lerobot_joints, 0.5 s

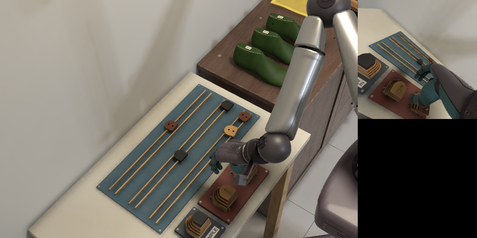R joints 33 69 61 136 44 -68 -62, 405 125 87, 2 -1 -100, 100 4 2, 43, tips 15 18 124, 24 76 125, 6 76 125, -10 40 63, -21 39 57. Torso joints 756. Base. Camera 29 710 1211, 42 -46 -78, -79 -61 -6
{"j1.pos": 32.7, "j2.pos": 68.6, "j3.pos": 61.3, "j4.pos": 136.2, "j5.pos": 43.7, "j6.pos": -67.6, "j7.pos": -62.2, "grip.pos": 45, "thumb_x.pos": 15.5, "thumb_y.pos": 17.9, "thumb_z.pos": 124.5, "index_x.pos": 23.6, "index_y.pos": 75.8, "index_z.pos": 125.0, "middle_x.pos": 6.3, "middle_y.pos": 75.8, "middle_z.pos": 125.0, "ring_x.pos": -10.0, "ring_y.pos": 40.3, "ring_z.pos": 63.2, "little_x.pos": -21.4, "little_y.pos": 39.4, "little_z.pos": 57.1, "t1.pos": 756.2, "forward.pos": 0.0, "left.pos": 0.0, "turn_left.pos": 0.0}

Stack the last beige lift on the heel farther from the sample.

{"j1.pos": 54.1, "j2.pos": 63.7, "j3.pos": 51.7, "j4.pos": 124.2, "j5.pos": 34.4, "j6.pos": -32.8, "j7.pos": -82.0, "grip.pos": 45, "thumb_x.pos": 15.5, "thumb_y.pos": 17.8, "thumb_z.pos": 124.5, "index_x.pos": 23.3, "index_y.pos": 75.7, "index_z.pos": 125.0, "middle_x.pos": 6.2, "middle_y.pos": 76.2, "middle_z.pos": 124.9, "ring_x.pos": -9.9, "ring_y.pos": 40.4, "ring_z.pos": 66.2, "little_x.pos": -21.5, "little_y.pos": 39.4, "little_z.pos": 59.8, "t1.pos": 756.1, "forward.pos": 0.0, "left.pos": -0.1, "turn_left.pos": 0.0}
